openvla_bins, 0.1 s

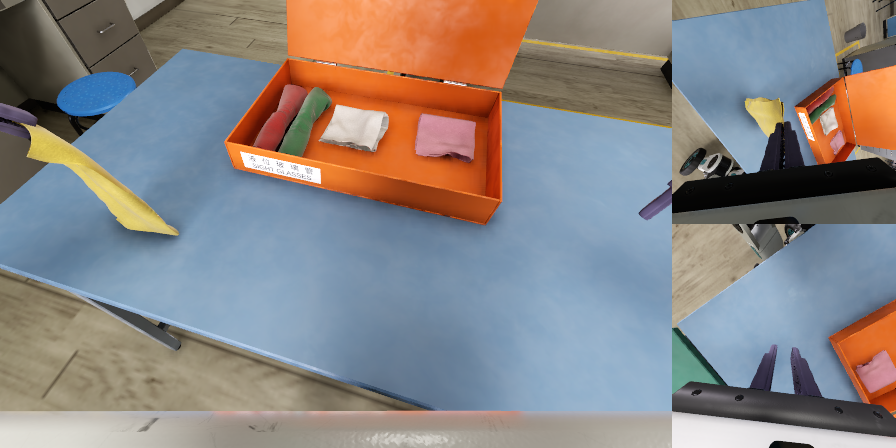R 355 -6 328, 0 58 82, -55 -68 48, 26. L -358 -114 350, 33 8 94, 46 -88 -8, 3. Base. Head 0 55. Camera 462, 0 -57 -82

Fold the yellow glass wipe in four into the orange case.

128 128 128 128 128 128 51 132 119 125 126 128 129 7 128 128 128 128 128
